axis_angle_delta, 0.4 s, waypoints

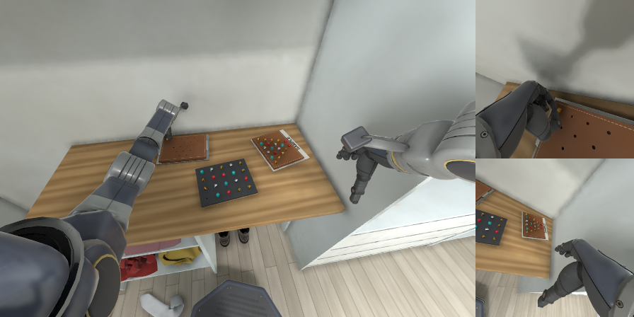R 390 -181 297, 0 0 -100, 100 2 0, 96, tips 15 -12 123, 21 106 124, 4 106 125, -13 107 122, -28 104 102. L 681 482 30, 0 0 -100, -41 -91 0, 0, tips 17 -38 107, 19 -51 108, 6 -44 74, -10 -40 66, -21 -39 59. Base. Camera 111 15 619, 65 13 -75, 19 -98 0

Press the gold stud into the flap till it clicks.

right position: 0.0 0.0 -0.1; rotation: -1.00 0.07 -0.03 0.4
left position: -0.2 0.0 -1.4; rotation: 0.17 -0.62 -0.76 0.5; thumb: 0.1 -0.6 -0.3; index: 0.1 0.5 -0.2; middle: 0.0 0.0 -0.2; ring: 0.0 0.0 -0.2; little: 0.0 0.0 -0.1
base: -0.1 0.0 0.0
